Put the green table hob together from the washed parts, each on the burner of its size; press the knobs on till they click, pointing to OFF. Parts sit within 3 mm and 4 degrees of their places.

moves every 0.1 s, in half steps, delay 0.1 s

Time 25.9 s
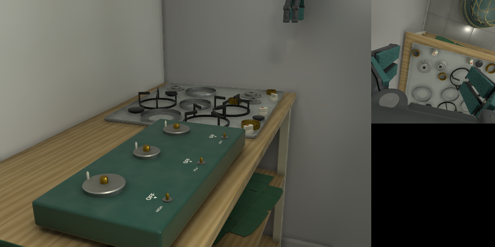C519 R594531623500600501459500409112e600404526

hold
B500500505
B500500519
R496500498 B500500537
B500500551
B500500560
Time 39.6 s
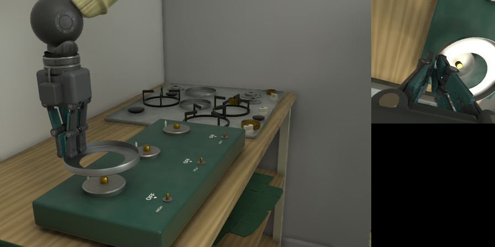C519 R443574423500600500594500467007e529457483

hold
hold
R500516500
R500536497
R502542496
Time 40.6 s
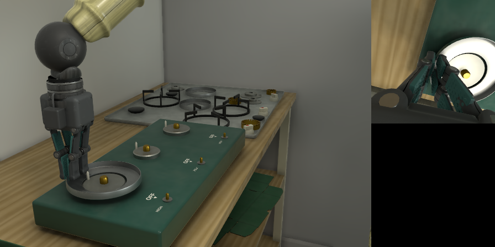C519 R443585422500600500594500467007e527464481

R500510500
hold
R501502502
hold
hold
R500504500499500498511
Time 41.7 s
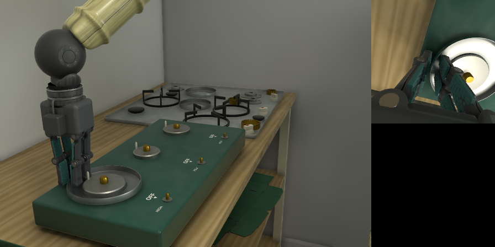C519 R443588422501600500594499467018e527467481

R500490500
R501476502
R502458503
R505444511501500502505
R513440535
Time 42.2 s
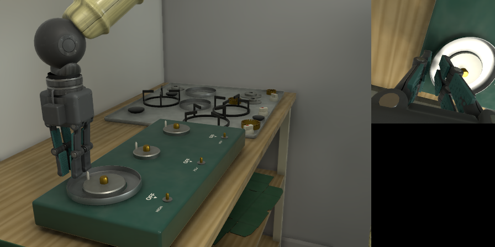C519 R443581423500600500594500467018e527463482

R520444559500502500500
R526458582499504498500e513432570
R533474594499504498500e512440575
R535490598500504500500e515446573
R536500599502504499500
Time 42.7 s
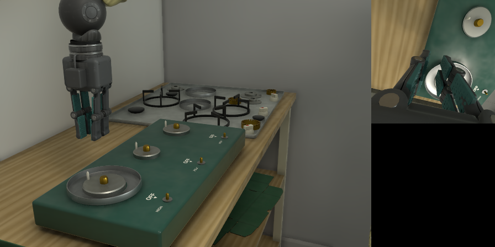C519 R450571443500600500594500465023e531445496

R536502602502506499500
R534504603499506498500
R534506603499504498500
R534506603502504499500
R536504599502506499500
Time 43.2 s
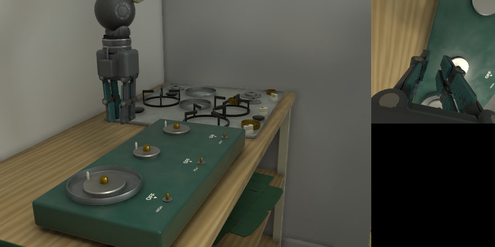C519 R460572471500600499592500460023e536434515

R535504601502506499500
R533506602502504499500
R533506602502504499500
R535504601500506500500e524484569
R536504599500506500500e525486570
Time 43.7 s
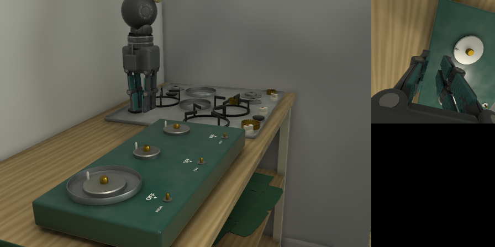C519 R469573496500600500590500456023e542427531

R535504601502504499500e528488566
R534506603502504499500e527490562
R535506601502506499500e530490562
R535504601500506500500e530492562
R536504602500506500500e532494563
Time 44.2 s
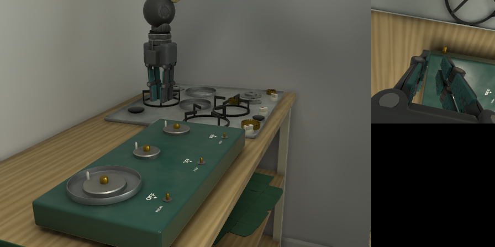C519 R479574523500600500588500452023e550424550

R534504603e532496563
R535506601502504499500e534498562
R533504599502506499500e536500561
R535504601502506499500e537502559
R536504602502506499500e540504560
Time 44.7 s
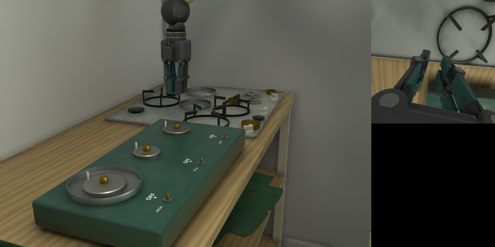C519 R489576551500600500585500447023e560423568

R536506602
R535506601502504499500
R535504601501506502500
R535504601501506502500
R535504601502506499500
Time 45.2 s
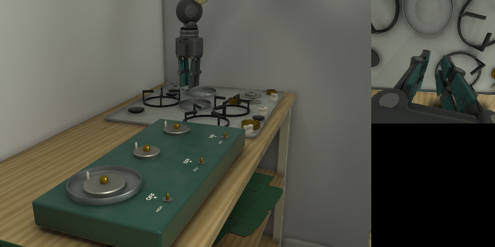C519 R498577579500600500582500443023e572425585

R535506601502506499500
R533504602
R535504601502504499500e549520556
R536504602502506499500
R536506599500506500500
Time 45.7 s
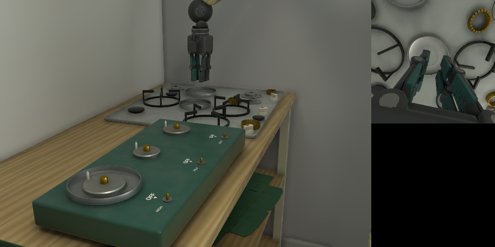C519 R509579610500600500579500439023e585430600

R532506593501506502500
R530506584503506500500
R525508573502504499500
R522512565502504499500
R518520553502506499500
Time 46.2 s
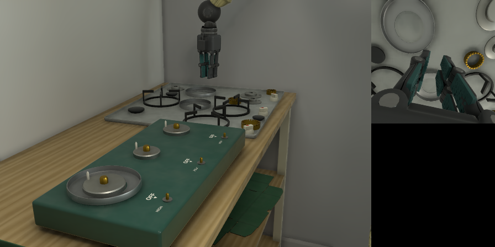C519 R517581633500600500576500435023e597436612

R515524541503506500500
R511526526501504502500
R508524514500504500500
R503518505
R500512500
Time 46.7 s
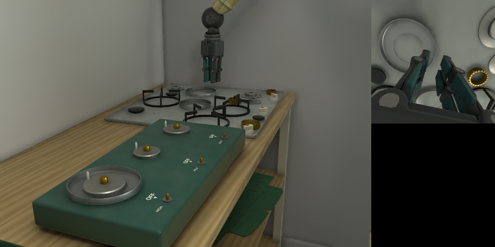C519 R521588642500600500573500432023e598442616

hold
hold
hold
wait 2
R499498498
hold
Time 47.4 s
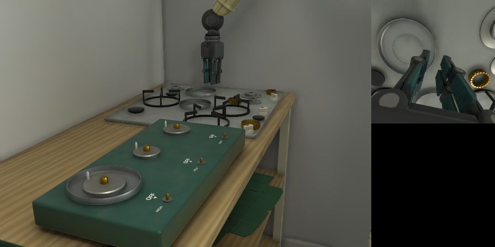C519 R520589642500600500573500432023e597443616

hold
R500518497e496514505
R499536496e487524506
R500540497e485526506
R499534498e487520502
R500526497e490518503
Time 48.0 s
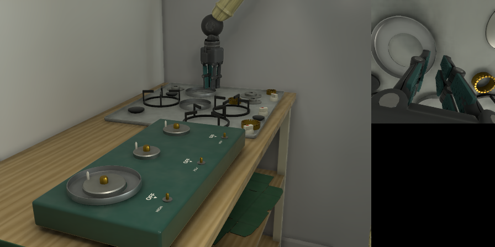C519 R520595642500600500573500432023e595447617

R499518496e492516503
R500514497
R502512499
R500506500
hold
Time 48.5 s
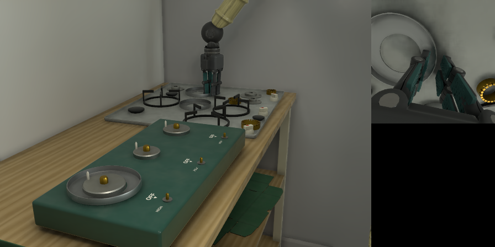C519 R520601641500600500573500432023e593451617

hold
R500498497500502500484
hold
hold
hold
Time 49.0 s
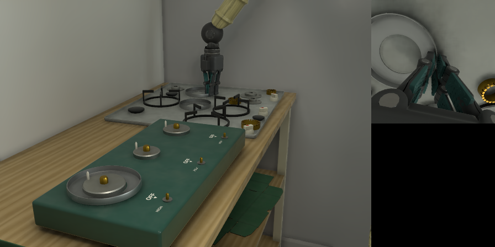C519 R520601641500600500573500431007e593451617

hold
R500498500500500500497
R500498500500500500505
hold
hold
hold
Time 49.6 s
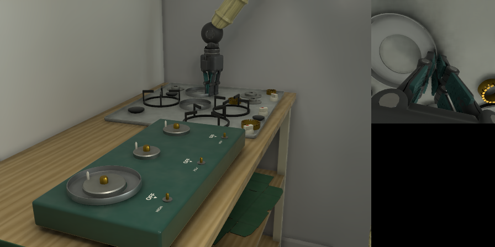C519 R520601641500600500573500431007e593451618

hold
R500486497
R500472497
R499454496
R499440488
R497428468
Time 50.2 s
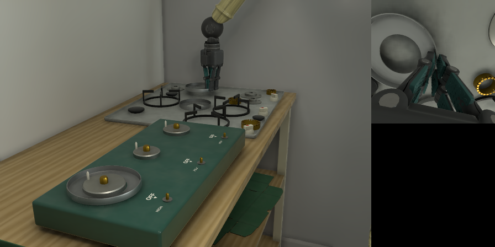C519 R520594641500600500573500431007e595448617

R495428445502498499500
R490438417
R489454398500498500500
R487470389e478454455
R487482389e469462453
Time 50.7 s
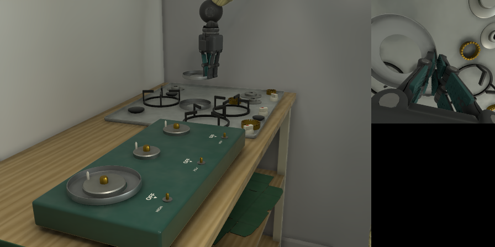C519 R518579622500600501573501432007e594431607

R487488389e462464446
R488490386499498498500e459466443
R487490384
R488490386498498501500
R488490386
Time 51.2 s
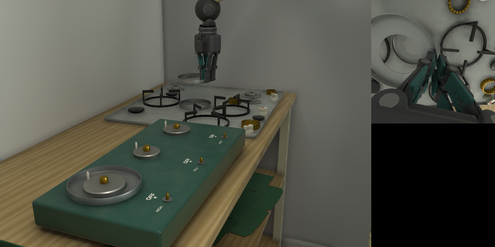C519 R514576591501600501574500433007e583421592

R489492388
R489492388500498500500
R489490388
R488488386
R489490388
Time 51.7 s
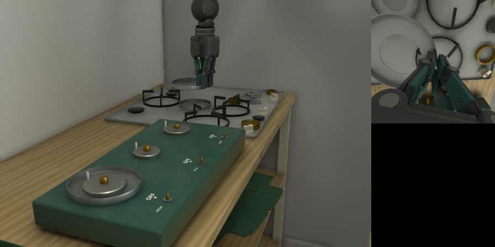C519 R511574564500600501575500434007e571413571

R489492388497498500500
R487492389e474490435
R487490389500498500500e475490430
R489490388e476490424
R488490386e479492422
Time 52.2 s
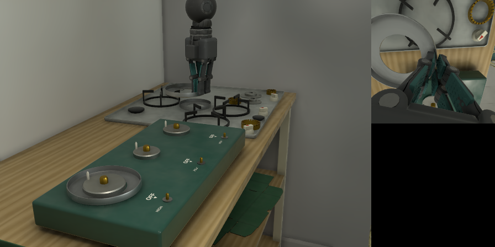C519 R507572534501600501576500434007e562410550

R488490386498498501500e481494425
R489490388
R488492390
R489498398
R490504409500498500500
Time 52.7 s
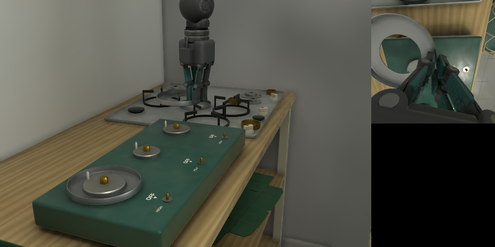C519 R504570503500600501576500435007e557408528

R493512429
R496518449498498501500
R496520471
R499516488
R500508497
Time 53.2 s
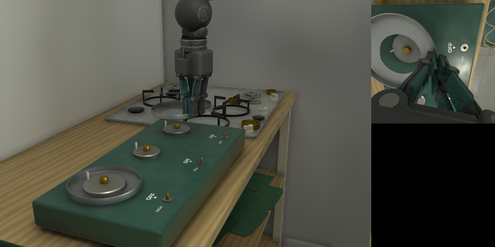C519 R502574486500600501577500436007e552411515

R500502500
hold
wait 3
R503500500
hold
hold
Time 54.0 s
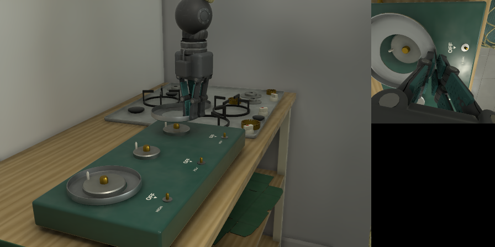C519 R502575486500600500577500436007e551412514

R500498500
hold
R500502500
R500520503
R501538504
R500542503
R498534501
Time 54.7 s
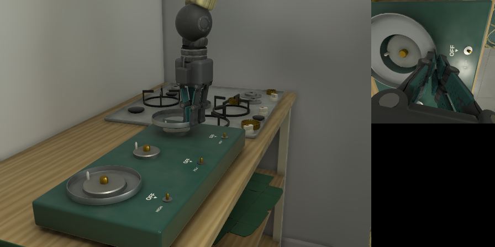C519 R502581486500600500577500436007e549415513

R500524500
R502518499
R500514500
R500508500
hold
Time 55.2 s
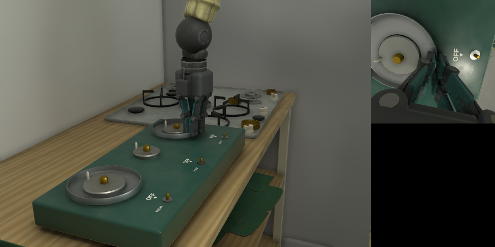C519 R502587486500600500577500436007e545420511

hold
R500500500500500500511
R500500500
hold
hold
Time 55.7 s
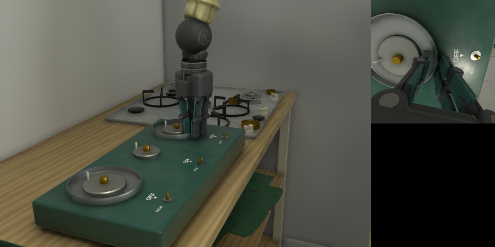C519 R502587486500600500577500436018e545420511

hold
hold
R500488500
R500476500
R501460504
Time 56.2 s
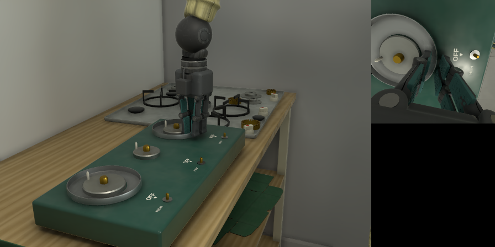C519 R502586486500600501577500436018e545419511

R502450516500500500505
R501450543500504500500
R504458571499508498500
R503472591499512498500
R503488601502514499500
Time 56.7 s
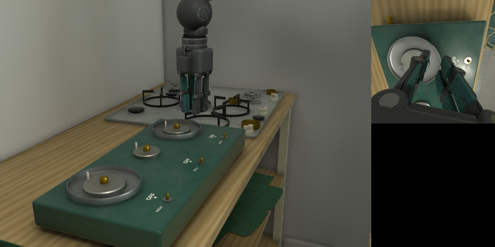C519 R502574495500600500575500434023e553411521

R503498604502516499500
R504502605500518500500
R505506607500518500500
R505508607503518500500
R504508605503516500500
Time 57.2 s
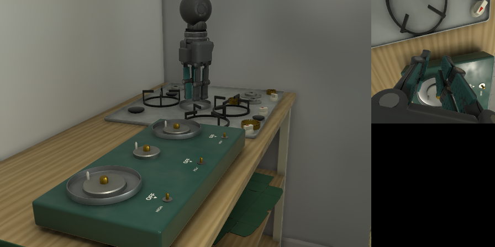C519 R504574527500600500563500422023e558410540

R504506603502516499500e517512569
R505508604500518500500
R504508605501518502500
R504508605503518500500
R504506603502518499500
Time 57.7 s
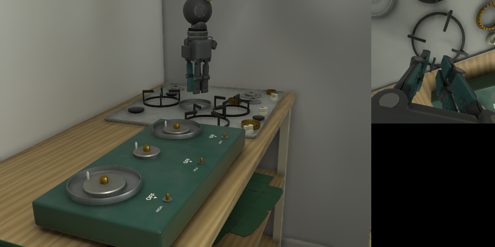C519 R505576555500600500549500413023e563413559

R503506604500518500500
R504510603500516500500
R504514595503516500500
R503518584503518500500
R501522560503516500500
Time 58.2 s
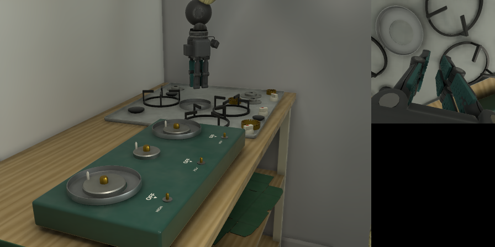C519 R506579583500600500534500406023e569419575

R501526543500514500500
R502524523500510500500
R501518509503506500500
R500506500
R499500496500500500500
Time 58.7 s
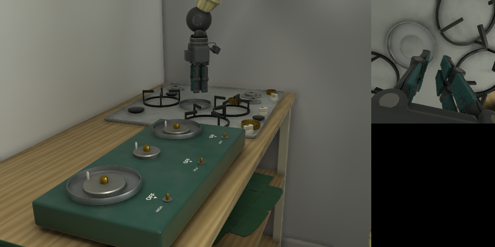C519 R507585591500600500525500403023e568424580

hold
R501500502
hold
hold
R499498496
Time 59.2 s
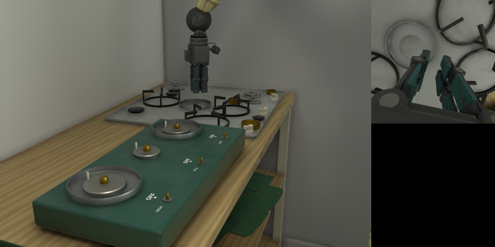C519 R507585591500600500525500403023e568425580

R499498496
hold
hold
R500524500
R501550502
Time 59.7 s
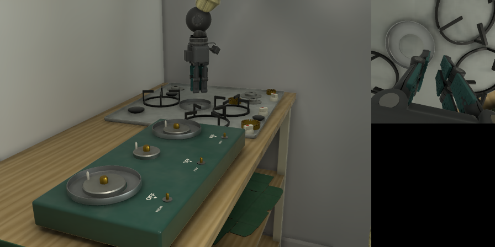C519 R506585591500600500525500403023e568424580

R501558502
R501548502
R502534499
R503526498
R502520499
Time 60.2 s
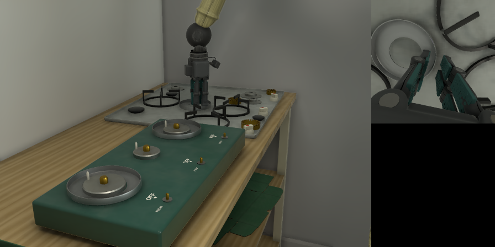C519 R507598591501600500525500403023e561434581

R500518500
hold
R500502500
R500500497500500500484
R500500497
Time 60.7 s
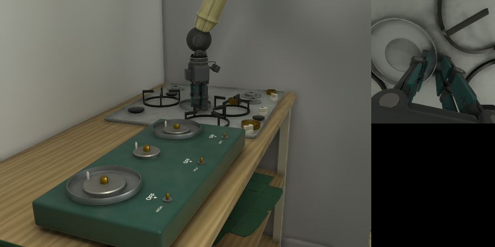C519 R507601591500600500525500403023e560436581

hold
hold
hold
hold
R500500500500500500497
R500500500500500500504
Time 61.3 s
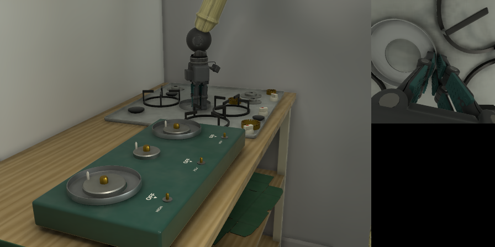C519 R507601591500600500525500403008e559437581

R501500502
hold
hold
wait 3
R500490500
R500476500
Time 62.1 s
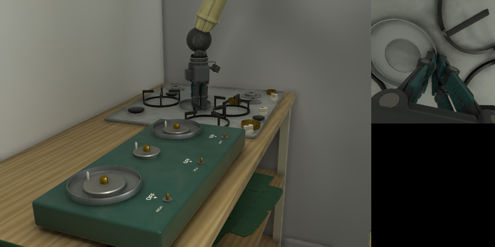C519 R507601591501600500525500403007e560437582

R500456497e520468498
R500438493e528456495
R498426477502496499500e530446484
R494420457502490499500e526440471
R490428431500484500500
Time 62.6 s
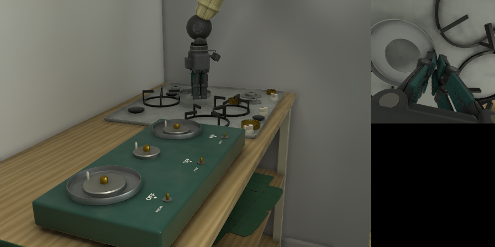C519 R507591591500600500525500403007e566427580

R488444410500480500500
R487462399500478500500
R485474393500478500500
R486484390500478500500
R487490389500478500500
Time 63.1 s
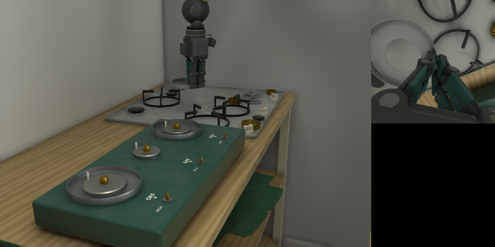C519 R503575566500600501543501410007e566415566

R487492389499478498500
R486492390497476500500
R486492390498476501500
R486490390500478500500
R486490387500478500500
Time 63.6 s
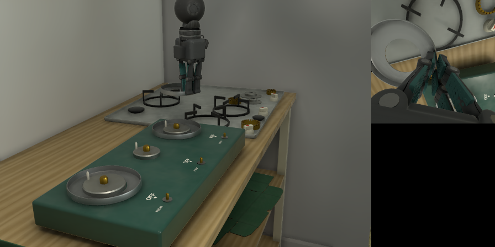C519 R500573539501600501560500420007e559412549

R486492390498478501500e484500450
R488492393498478501500e485504452
R488492393500478500500
R487492392500476500500
R486490390498476501500
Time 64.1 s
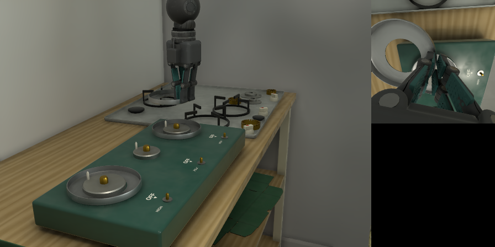C519 R495571507501600501577500436007e554412532

R486490390498478501500
R487492392500478500500
R487492392500478500500
R488494393498478501500
R488500400498476501500
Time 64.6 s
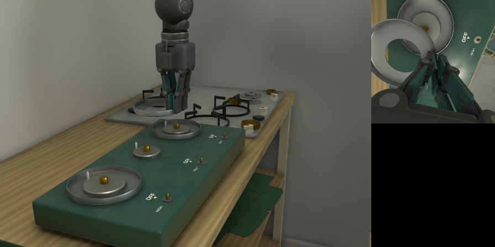C519 R491569477501600501589500454007e550415515

R487508413500478500500
R490518434498480501500
R495526452498482501500e478530483
R497524475498488501500
R499516491500492500500
